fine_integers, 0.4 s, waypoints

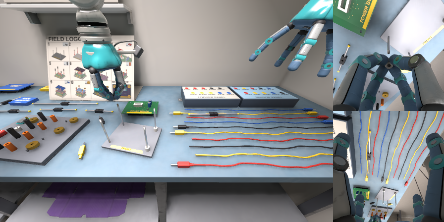R 467 -302 206, -4 18 -98, -83 54 13, 126, tips 0 -73 123, 72 0 123, 0 72 123, -72 0 123. L 451 153 126, 0 1 -100, -31 -95 -1, 7, tips 0 11 122, 10 0 122, 0 -9 122, -10 0 122. Base. Head 0 34. Camera 165 0 267, 82 0 -57, 0 -100 0
46709,-30185,20628,-14521,27095,2760,12610,0,-7256,12322,7240,0,12327,0,7238,12328,-7241,0,12327,45088,15263,12644,-30953,4900,30,664,0,1114,12229,987,0,12236,0,-891,12236,-991,0,12240,0,0,0,22,6000

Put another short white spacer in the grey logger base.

46713,-30186,20617,-14524,27100,2768,12610,0,-7253,12323,7235,0,12329,0,7235,12329,-7235,0,12329,45325,14983,10217,-30958,4891,10,0,0,313,11784,-199,0,11540,0,217,11641,206,0,11544,3,0,-1,29,6000
